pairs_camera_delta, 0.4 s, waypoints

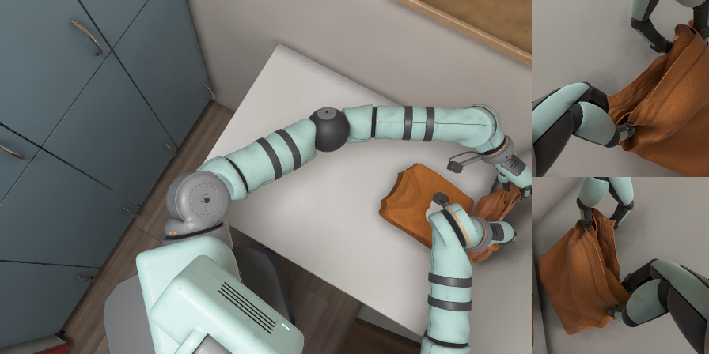R 469 132 906, 26 38 89, 96 -16 -21, 4, tips 10 30 104, 18 46 105, 4 47 105. L 536 32 930, 39 44 81, -67 -46 58, 2, tips 16 -33 103, 18 -47 105, 4 -47 104. Base. Camera 1146, 0 -23 -97

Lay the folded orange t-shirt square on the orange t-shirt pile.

R: position x=-4 y=-3 z=-1 rotation rx=-0.2 ry=+0.2 rz=+0.0 grip=-4 thumb thumb_x=+5 thumb_y=+17 thumb_z=-6 index index_x=-1 index_y=-12 index_z=-5 middle middle_x=+0 middle_y=-6 middle_z=-2 | L: position x=-5 y=-3 z=-1 rotation rx=-0.3 ry=+0.3 rz=-0.1 grip=-2 thumb thumb_x=-1 thumb_y=-14 thumb_z=-6 index index_x=-1 index_y=+12 index_z=-5 middle middle_x=+0 middle_y=+4 middle_z=-2 | base forward=-1 left=+1 turn_left=+0.0
